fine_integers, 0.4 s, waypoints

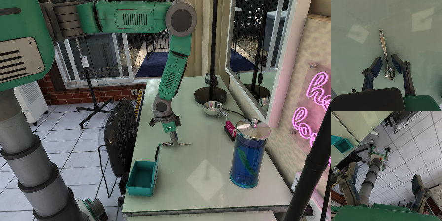R 387 -104 495, 0 0 -100, 0 -100 0, 116. L 231 541 27, 14 15 -98, 73 -68 0, 26. Base. Camera 786 36 657, -66 55 -52, 67 74 -7
38735,-10350,49540,31405,8,-28,11600,23063,54114,2746,-27921,-12120,-2837,2568,0,0,0

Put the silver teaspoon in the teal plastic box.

38705,-10457,49507,31416,4,-3,11598,23219,54274,1474,-27923,-12137,-2876,2568,-4,1,-1
